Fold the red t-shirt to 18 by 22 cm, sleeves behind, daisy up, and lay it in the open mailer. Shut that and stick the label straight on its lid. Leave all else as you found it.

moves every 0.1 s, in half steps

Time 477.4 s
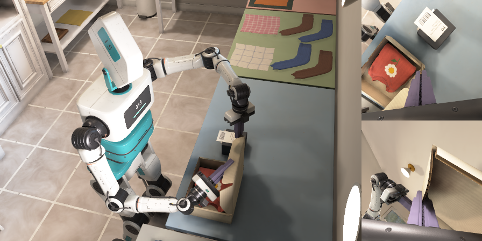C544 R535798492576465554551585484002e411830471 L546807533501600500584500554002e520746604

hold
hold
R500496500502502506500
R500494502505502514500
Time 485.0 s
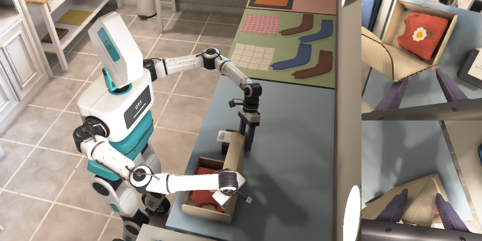C544 R530816460510592537426532441070e450763446 L552816528487592464473531591071e520754615

R502500504 L498500494
R503500510 L495500488
R503500512 L495500484
R499500510 L495500486
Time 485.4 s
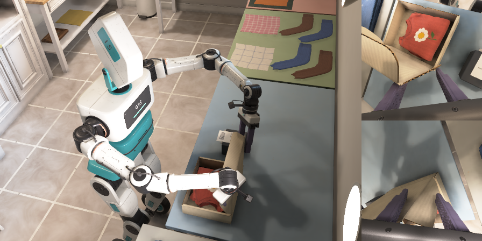C544 R531816462510592537426531441070e450763447 L551816525487592464473531591071e520754613

R499500512 L493500488
R499500514 L491500489
R501500514 L489500487
R503500514 L491500487
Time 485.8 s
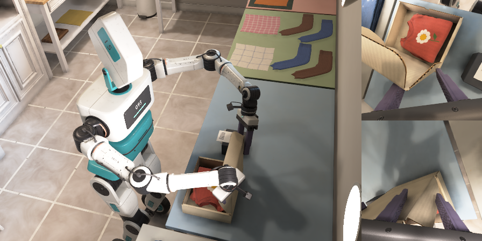C544 R530816464510592537426531441070e450763446 L549816522487593465473531591071e520754612

R505500516 L493498486
R505500516 L495498486
R505500514 L497500486
R505500512 L497500488
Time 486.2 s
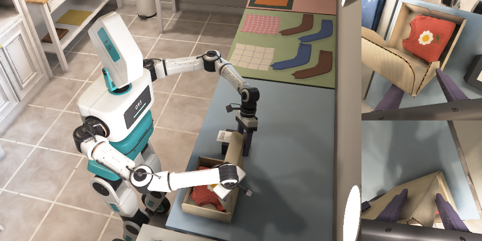C544 R531816467509592537426531441070e450763447 L548816520487593465474531591071e521754610

R503500510 L495500490
R501500510 L494500492498500500500
R497500508502498498500 L492500495496500500500
R492502504504498496500 L490502499494502498500
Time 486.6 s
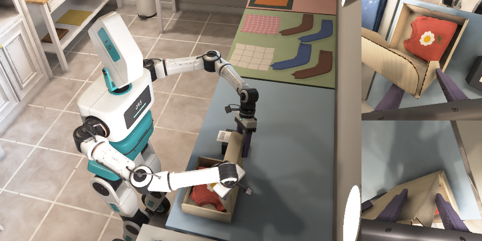C544 R531816469510592538427532440070e450764447 L547816519487592463474533591071e521754609

R490502505504498494500 L488502501494502498500
R488504505504498496500 L488504503494502498500
R488504505506496496500 L488504503494502498500
R488504507506496494500 L486506503494504498500
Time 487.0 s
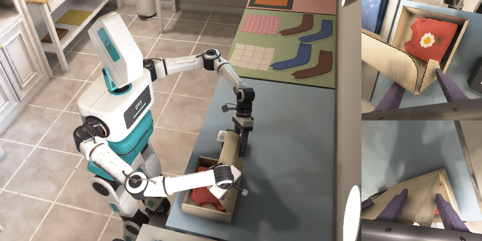C544 R528817469513591541429537440070e446766442 L544817520488591460477537590071e520755614

R486506507504496494500 L486506503492504499500
R484506507504496494500 L484508503492506497500
R482508507505494492500 L484508505492506495500
R482510507505494492500 L482508503492506497500
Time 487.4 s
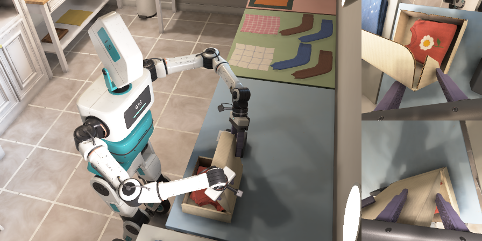C544 R525818471517588544434543438070e440770437 L540818521489589455482542589071e519757619

R482510507503494492500 L482508503492506497500
R480510507503492492500 L480508505492506495500
R480512507503492490500 L482510505490506495500
R483512509503492490500 L482510503490506495500
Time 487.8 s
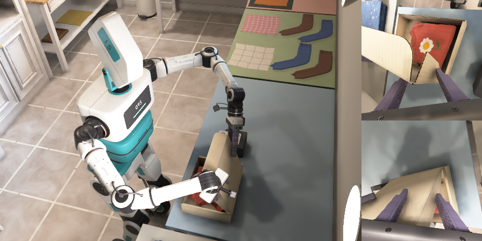C544 R521820472521586547441549436070e434773433 L536820522490586450488549586071e518759625

R483512509501494492500 L484510503492506495500
R484512507501494492500 L484512503494506494500
R484512507501492492500 L484512503494506494500
R486512507502492494500 L486510503494508494500
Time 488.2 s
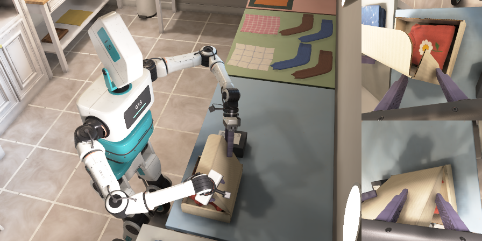C544 R518822473524584549446553434070e428776430 L533822522492584447493553585071e516761630

R488512505502494494500 L488510503496506496500
R490510505502494494500 L490510503496504496500
R492510504 L490508501496504496500
R492510504500496496500 L492508500496506496500
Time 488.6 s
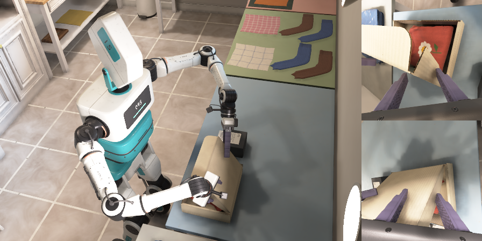C544 R516824474525582550451556433070e425778429 L531824523492583445499556583071e515762632

R492510504500496496500 L492508500496504498500
R494508502500496496500 L494506500496502498500
L498504500498502498500
hold
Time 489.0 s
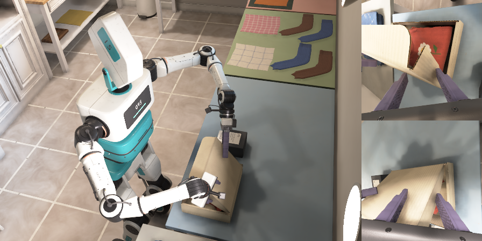C544 R514825475527582551455557432070e423779428 L530825524492582443502557582071e515763634

R500502502
L500500498
hold
R498504502500498500500 L498502498498502498500
R496506502502496498500 L496504498
R494508504502496496500 L494508500498502498500
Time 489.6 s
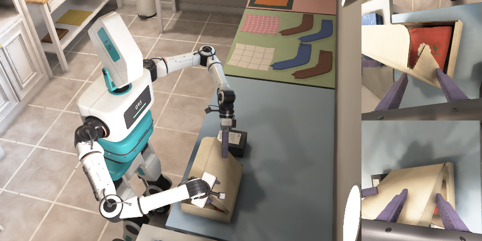C544 R514825475526582551455558431070e422780428 L529825523492582443504557582071e515763634

R492510504500496496500 L494508500496504496500
R492512504500496496500 L492510500496506496500
R492512504500494494500 L492512500496506496500
R490516505500494492500 L490514503496506494500
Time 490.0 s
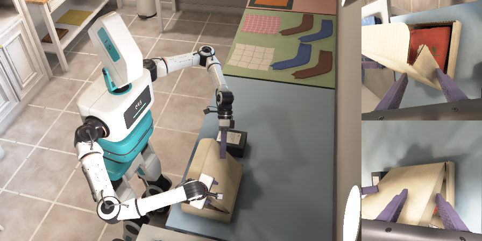C544 R512827475528580553461560430070e420781427 L527828524492581441508559580071e514764636

R490516505500492492500 L490514503496506492500
R490518505498492492500 L490516501496508492500
R490520505498492492500 L488518501496508492500
R490520505500492492500 L488518501496508494500
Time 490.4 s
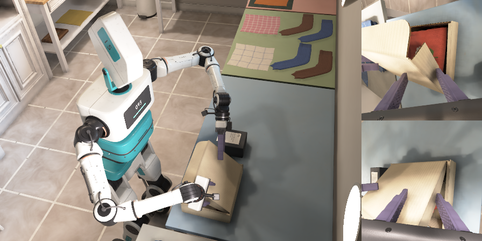C544 R510831476530579553469561427070e416783427 L525831525494579440516561578071e513766638

R492516504500492492500 L490516501496508494500
R494516504498494494500 L492516500496506494500
R494514504498494494500 L492516500498506494500
R496512504500494494500 L492514499498506496500
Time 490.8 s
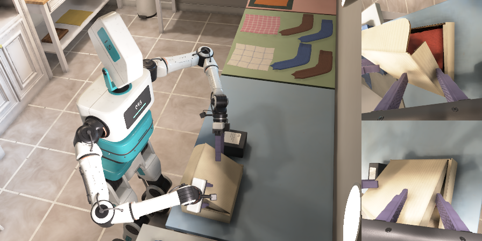C544 R509834477531579553474561425070e413785426 L524834525495578438522561576071e512767639

R496510504500494496500 L494512498498506496500
R498508504500496496500 L496510498498504496500
R498508504500498496500 L496508498498502498500
L496506496498502500500
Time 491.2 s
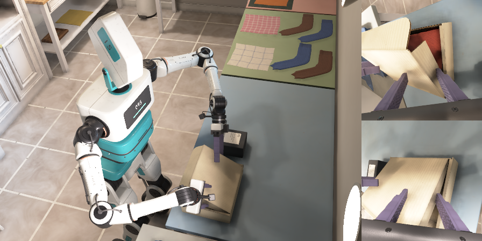C544 R507836477533578553479561423070e412786426 L523836525496578438527561575071e512768640

Le502494498
hold
hold
R500500502498498504500 L498502498504502502500
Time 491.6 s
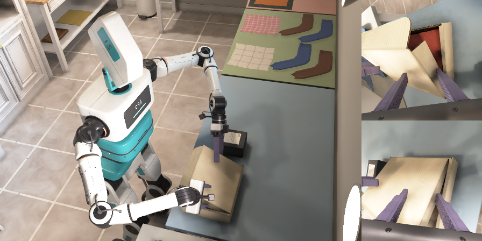C544 R507836477533578553480561423070e412786426 L523836525496578438527561574071e512767639

R498500502495498508500 L498500500510502501500
R498500502491498513500 L498500500516502503500
R496500500487498515500 L498498500518502505500
R498500500483496517500 L498498500522502505500
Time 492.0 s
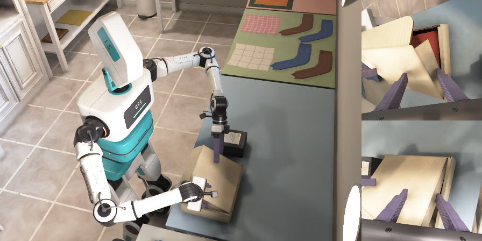C544 R507836477525584548476554419070e417784427 L522836526493584447527553580071e514765634

R498500500481496519500 L498498502526504504500
R498500498479498519500 L498498502528504504500
R496496498479498517494 L498498504528504504500
R490480499483498511500 L498496504526502504500
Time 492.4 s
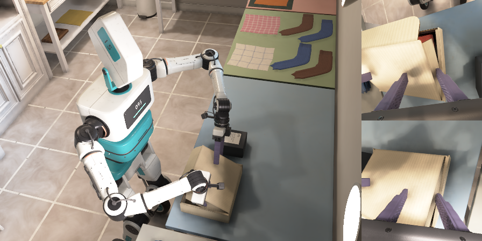C544 R506836477512593536471538412070e426779430 L522836526489593465528537589071e518762623

R484464499488500503489 L498498504526502504500
R480458499492502499500 L498500502524502504500
R478462501492502499494 L498500502522502503500
R476468503492500499500 L498500502518502501500
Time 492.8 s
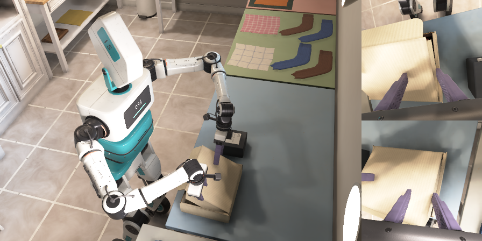C544 R502828477512595528471531409053e426775428 L522835527486597482529522593071e520759612

R474474506492500499488 L498502502514502501500
R471478512492500497500 L498502502510502501500
R467480518490500497489 L500502502506502502500
R464482526490500499500 L500502500504500500500
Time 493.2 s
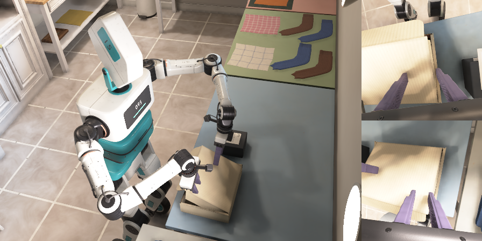C544 R495823479515597521471525408030e423772426 L522835527484598490530515594071e521758607

R462484532490502499489
R462488536490502497500
R462494540490500497493e510486503
R465500544490500499500
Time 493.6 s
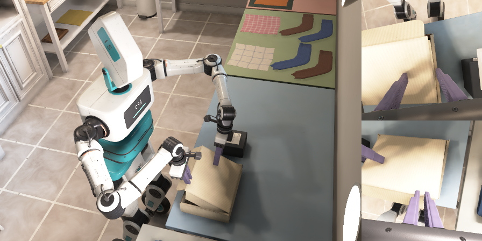C544 R487820487517598513471518406012e423769426 L522835527484598490529514595071e521757607

R467504548490500499497
R467512554490502499500
R468520562490502497500
R470528564490500497500
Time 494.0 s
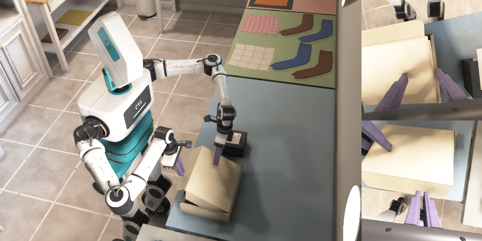C544 R481822497519598506470512405008e431769431 L522835527484598490529514595071e521757607

R476530562490500499492
R485530551490500499500
R495532542492500497500
R502532536494500498500
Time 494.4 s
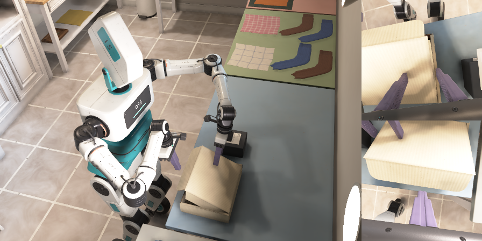C544 R476829511522598497470504405000e443773440 L522835527484598490529514595071e521757607

R506532530
R508532526498500500500
R507534522498502498500
R507536520498500498500
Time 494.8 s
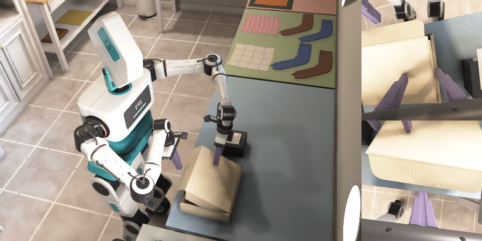C544 R477837516522597494469502405000e448777447 L522835527484598490529514595071e521757607

R507538518498500498500
R507538514
R509536509498500500500
R506524504
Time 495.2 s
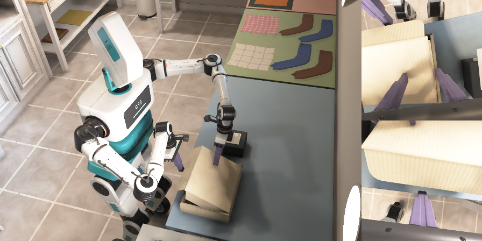C544 R479845519522597493469500405000e449781451 L522835527484598490529514595071e521757607

hold
hold
hold
R502486500
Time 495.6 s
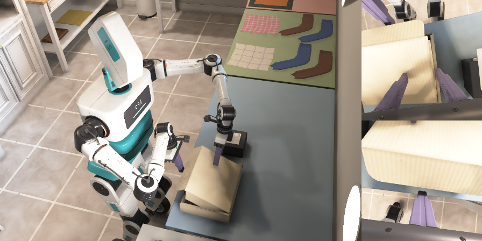C544 R479846520522597492469500405000e449782451 L522835527484598490529514595071e521757607

R502474500
R502472500
R504476498
R508480498
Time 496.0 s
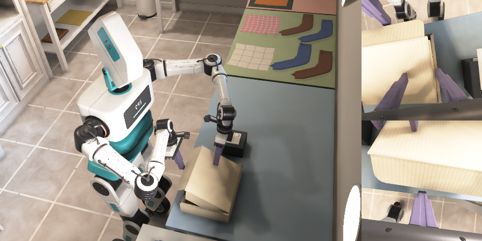C544 R480840519523597493469500405000e450779451 L522835527484598490529514595071e521758607

R510482495
R512490495 L500504500
R510498495
R510506497 L500504502
